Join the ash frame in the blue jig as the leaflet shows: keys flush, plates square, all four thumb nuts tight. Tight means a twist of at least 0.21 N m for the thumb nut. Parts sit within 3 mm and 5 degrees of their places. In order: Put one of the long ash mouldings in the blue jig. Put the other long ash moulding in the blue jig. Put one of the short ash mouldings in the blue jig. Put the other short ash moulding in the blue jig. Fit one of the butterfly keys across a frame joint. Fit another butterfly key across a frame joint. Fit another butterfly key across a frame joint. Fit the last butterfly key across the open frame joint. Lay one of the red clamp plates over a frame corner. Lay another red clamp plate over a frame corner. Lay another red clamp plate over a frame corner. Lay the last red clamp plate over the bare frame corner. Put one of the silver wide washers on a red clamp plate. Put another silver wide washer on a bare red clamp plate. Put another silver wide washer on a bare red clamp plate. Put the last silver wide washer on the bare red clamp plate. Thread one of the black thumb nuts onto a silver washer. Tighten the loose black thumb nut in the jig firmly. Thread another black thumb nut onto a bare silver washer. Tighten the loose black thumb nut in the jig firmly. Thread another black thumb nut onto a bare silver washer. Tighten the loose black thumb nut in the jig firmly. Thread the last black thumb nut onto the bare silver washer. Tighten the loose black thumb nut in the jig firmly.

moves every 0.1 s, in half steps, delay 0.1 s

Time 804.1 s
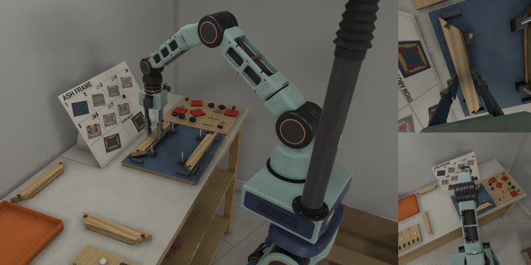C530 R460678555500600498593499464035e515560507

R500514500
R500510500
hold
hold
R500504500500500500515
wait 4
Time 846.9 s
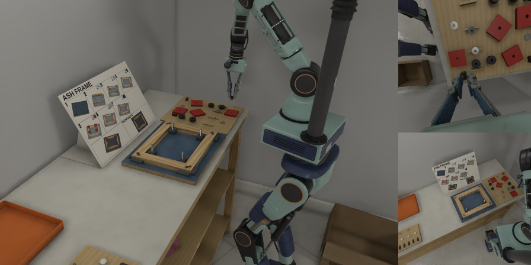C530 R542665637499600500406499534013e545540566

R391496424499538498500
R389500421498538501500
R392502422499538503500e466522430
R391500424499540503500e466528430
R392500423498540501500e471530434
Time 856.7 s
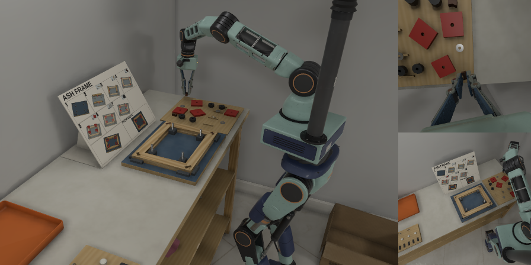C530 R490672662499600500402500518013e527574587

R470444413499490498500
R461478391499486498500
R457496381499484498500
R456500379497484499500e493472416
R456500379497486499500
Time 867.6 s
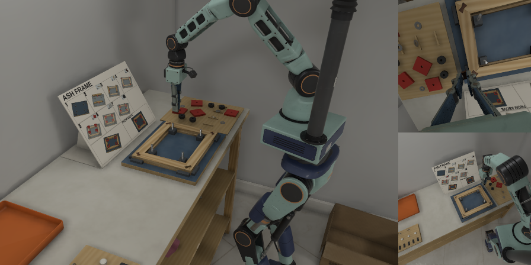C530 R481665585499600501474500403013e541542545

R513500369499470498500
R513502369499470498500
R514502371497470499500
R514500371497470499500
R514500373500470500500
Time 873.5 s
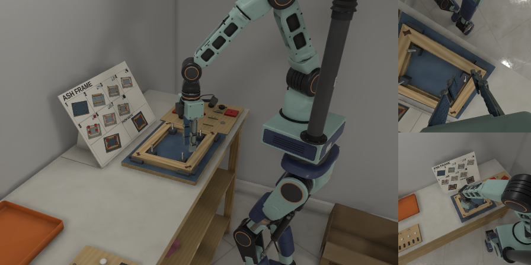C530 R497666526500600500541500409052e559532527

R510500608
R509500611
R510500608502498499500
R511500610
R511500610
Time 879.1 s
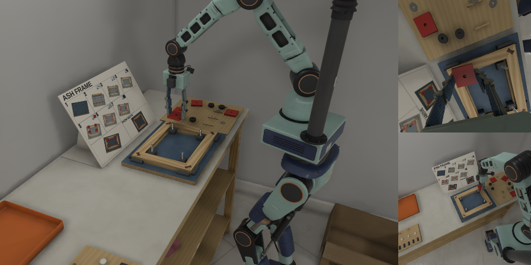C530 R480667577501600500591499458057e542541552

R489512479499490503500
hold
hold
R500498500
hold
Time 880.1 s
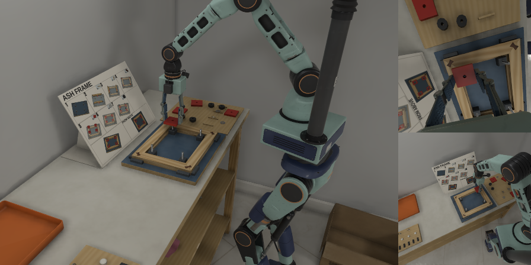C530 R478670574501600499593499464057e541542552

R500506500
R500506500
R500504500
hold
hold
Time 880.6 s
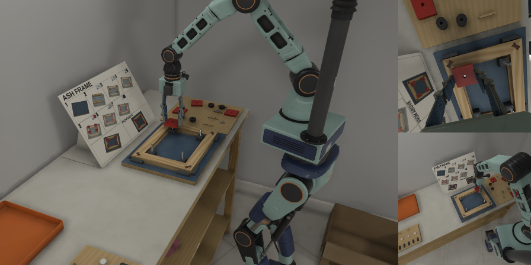C530 R478671573500600499593499464057e540543553

R500512500
R500522500
R500528500
R500524500
R500516500
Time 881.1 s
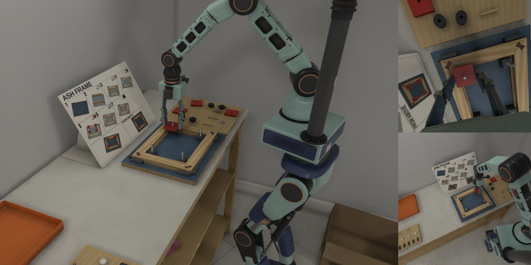C530 R478676573501600499593499464057e537545553

R500508500501500502511
hold
R500500500500500500500
hold
R498496501
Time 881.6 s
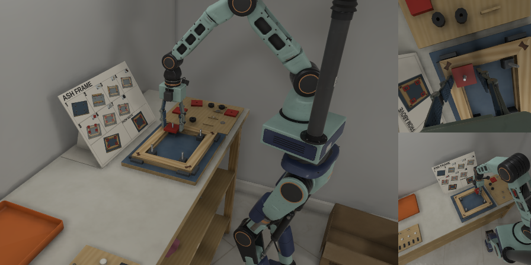C530 R478677573500600499593500464068e537545553

R500474500
R501452508500500500504
R505448539
R509460574
R510478598e505502537
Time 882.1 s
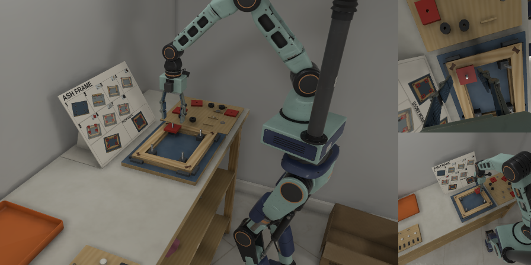C530 R478667582500600499593500464072e542541557

R512492601
R513500603
R512500608
R513502603
R511504599
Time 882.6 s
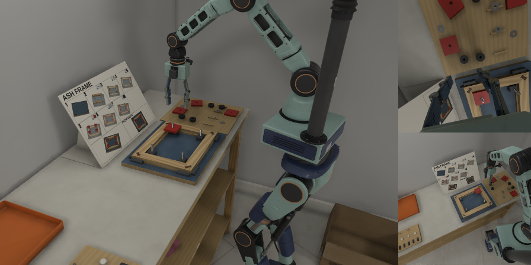C530 R481666611500600499593499464072e541546570

R511510589
R508518570
R505528550
R504538535
R501542519e482524508
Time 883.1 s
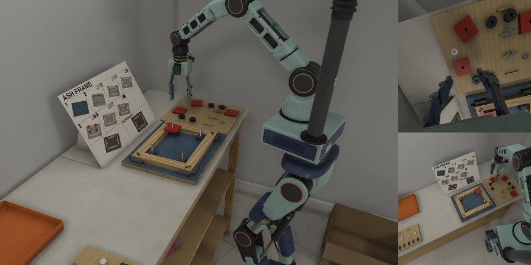C530 R483673628500600499593499464072e538554581

R500540506e481522501
R500526500e492512501
R500510500502500499500e498502501
hold
hold
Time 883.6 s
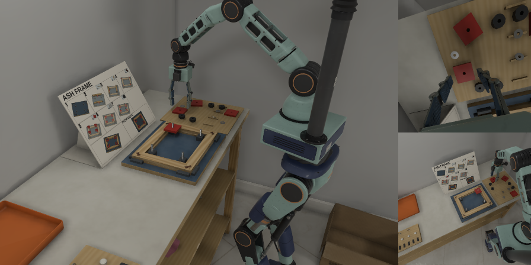C530 R483678629500600499593499464072e536557582

R500512500
R497524499
R497530499
R500526500
R500516500
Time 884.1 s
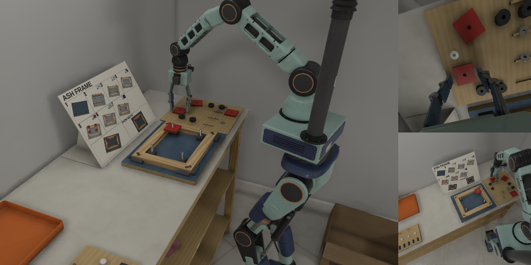C530 R483684629501600499593499464072e534560583

R500506500
hold
R500502500500500500476
R500500500
hold
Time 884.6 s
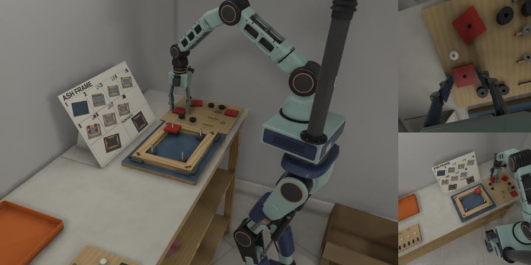C530 R483685629500600499593500464058e534560583

hold
hold
hold
R500496500
R500474500
R501448497
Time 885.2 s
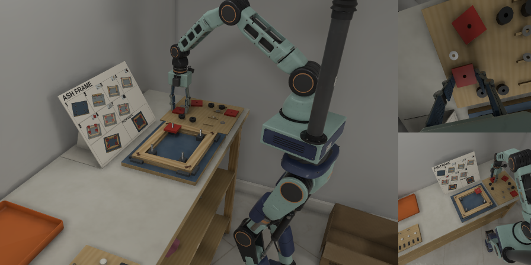C530 R483684629500600499593499464057e535559583

R504426490
R510420476
R519440447
R526468418
R532488404e527454441
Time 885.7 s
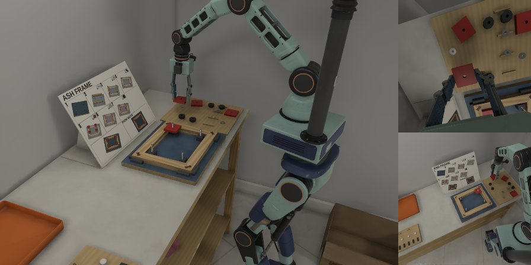C530 R486667621500600500593500464057e543545574

R532496404e526460444
R533500406e528466452
R532500404497500499500e531468455
R533500402e532470456
R532500404e530472457
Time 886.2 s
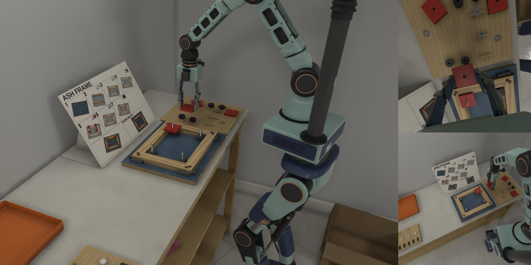C530 R495666594500600500593500464057e552535560

R533502402
R531502403
R527502415
R526506426
R520512444
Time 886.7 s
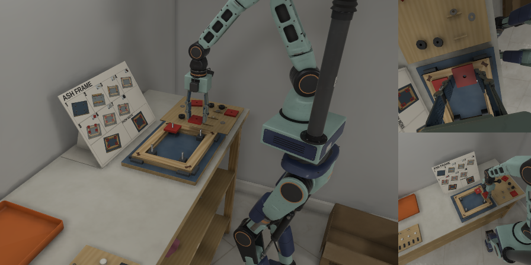C530 R504666569500600500593500464057e559529550

R514516460
R506510478498500501500
R501504493
hold
hold
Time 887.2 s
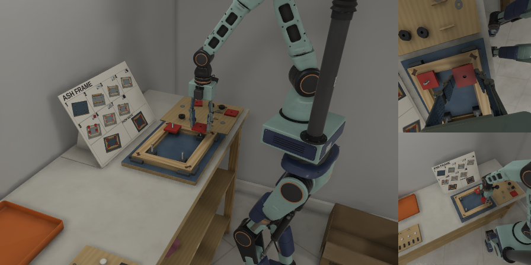C530 R507669562500600499593500464057e560529548

R503500501
R503502503502500499500
hold
R500502500
R500504500
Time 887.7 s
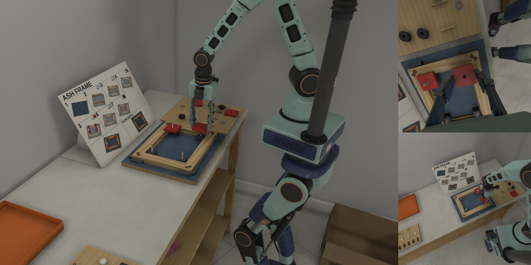C530 R507669562500600500593500464057e559529548

R500506500
R500508500
R500508500
hold
hold
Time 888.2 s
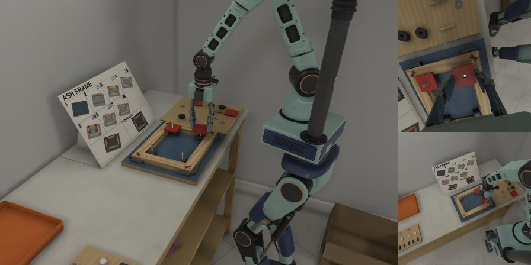C530 R507671562500600500593500464057e558530548

hold
R500512500
R500522500
R500526500
R500524500
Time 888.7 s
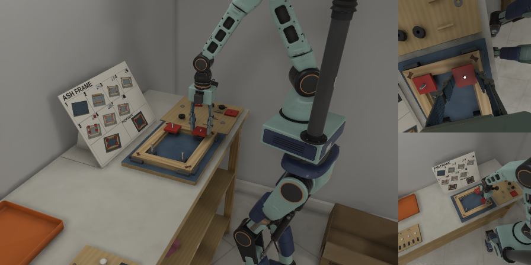C530 R507675562500600500593500464057e555532549

R500516500
R499508498500500500511
hold
hold
hold
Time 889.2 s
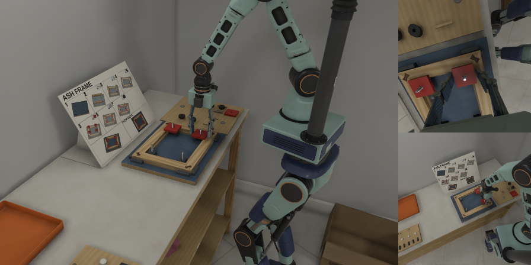C530 R507677562500600500593500464068e553533549

R500494500
R501470502
R506448508500506500504
R526448541500530500500
R547464578500554500500
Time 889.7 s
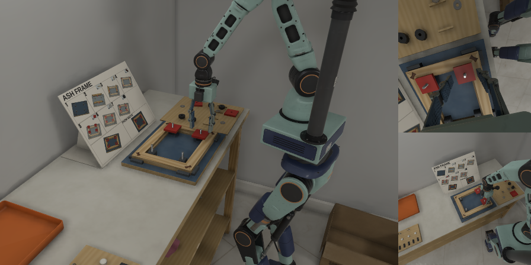C530 R510668566500600500589500454072e561529549

R560484597498566501500e529488518
R562494602500570500500
R561498600501570497500
R562500602499572498500
R562502602500570500500
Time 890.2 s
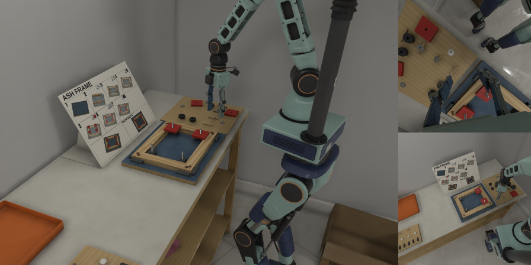C530 R526666594500600499542499409072e566527556

R563500604502570499500
R563500604502570499500
R559504599501568497500
R551512585501558497500e472520536
R539520562502542499500e472522531
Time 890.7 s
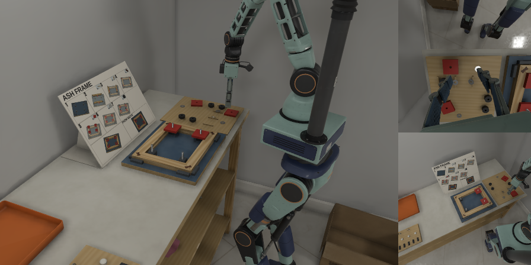C530 R541667621500600499479499402072e562531567

R527528543502530499500
R517534530502520499500
R509542516502510499500
R502542506
R501526502
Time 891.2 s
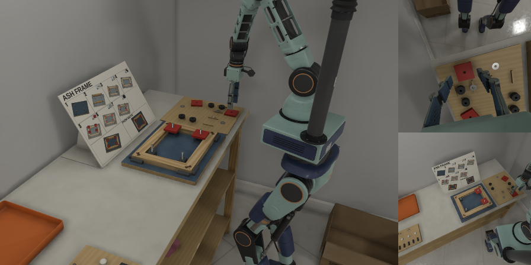C530 R546677628500600499463499407072e555537576

R500508500
hold
hold
R497512499
R497524499500502500500
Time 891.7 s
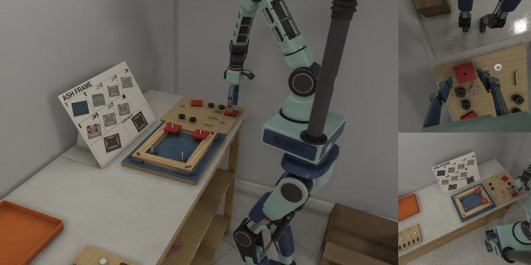C530 R546679628500600500463500407072e555538577

R498528501
R499526503
R500518500
R500506500500500500476
R500500500
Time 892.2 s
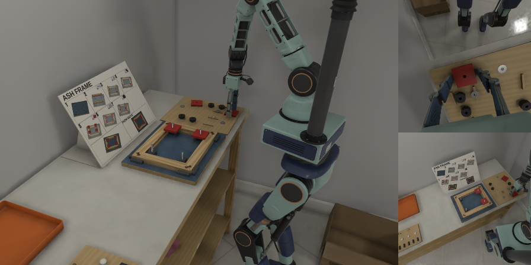C530 R545685628500600499462500407071e553541581

R500500500
hold
hold
hold
R500496500
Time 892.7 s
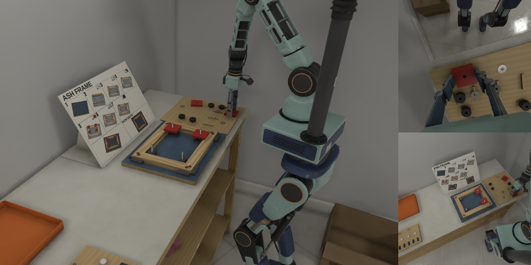C530 R545685628500600499462500407057e553541581

R500468500
R498434494
R487416473
R473420446
R457448416e527466419
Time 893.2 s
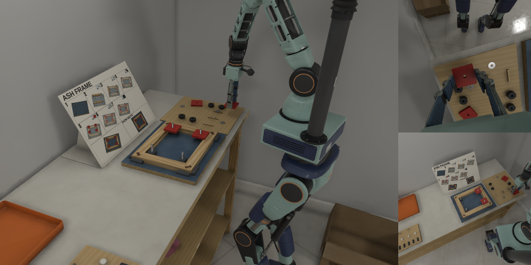C530 R543668622500600500462500407057e560532568

R443478394e515478427
R437496385e511484437
R439500385e509488444
R442500386e507492449
R439500385e505496450
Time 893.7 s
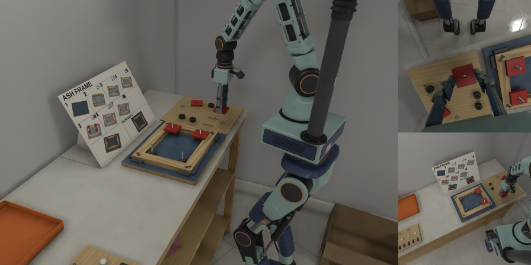C530 R527666592501600501462501407057e564527550

R439500385498498501500e502500452
R440500386e498502453
R437500385e493506453
R439500385e489508453
R438500383e488512451
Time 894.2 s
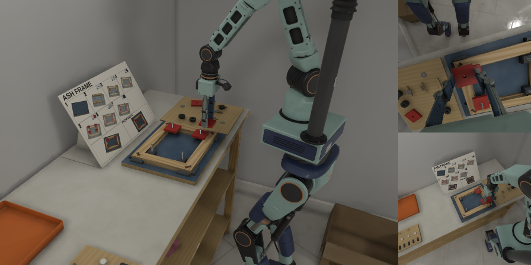C530 R511666560501600501463501407057e563529536

R440500386e486516452
R440500386e484518450
R441500388e481520449
R447502399e483522453
R452506411e483524459
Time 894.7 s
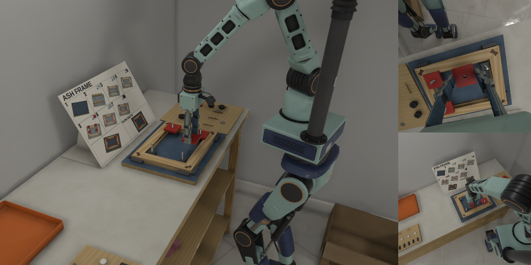C530 R495666529501600501463501407057e558535521

R465512437e483522470
R475516456e484518478
R489510479e492508490
hold
R500500500
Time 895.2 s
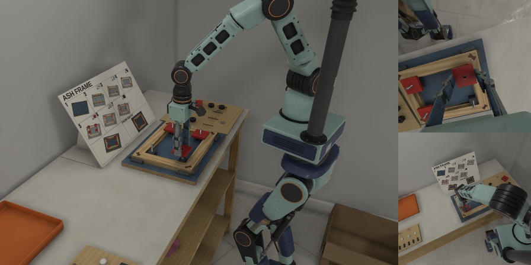C530 R490669518501600500463500407057e555539515

hold
hold
R502502504
R504502505501500502500
R503502503
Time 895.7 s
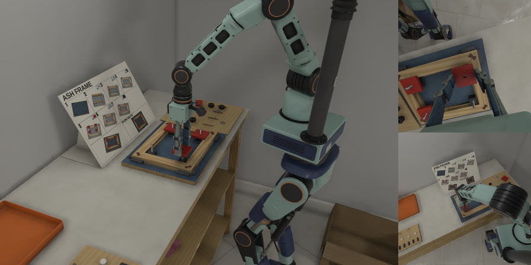C530 R490669519500600500463500407057e555539516

R503502501
R500506500
R500508500
R500508500
R500508500
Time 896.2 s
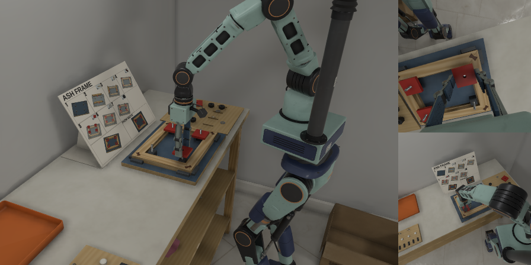C530 R491671519500600500463500407057e554539515

hold
hold
hold
R500510500
R498522501
R498528501
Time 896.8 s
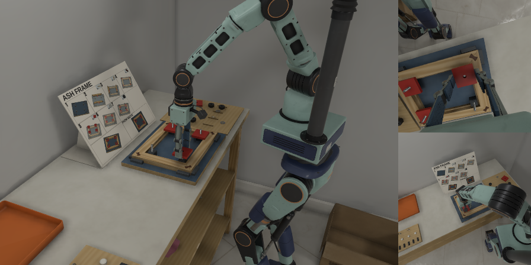C530 R491673519500600500463500407057e552541515

R498524501500498500500
R498516501
R497506499500500500511
hold
hold
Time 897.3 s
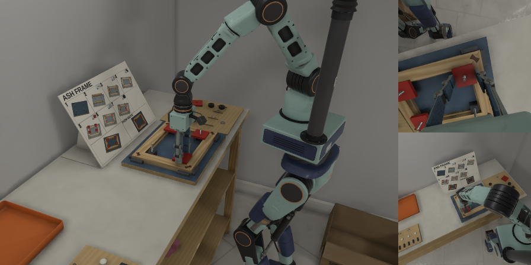C530 R490677519500600500463500407064e550542514

hold
R500496500
R501472502
R501450508500500500504
R507448543500496500500
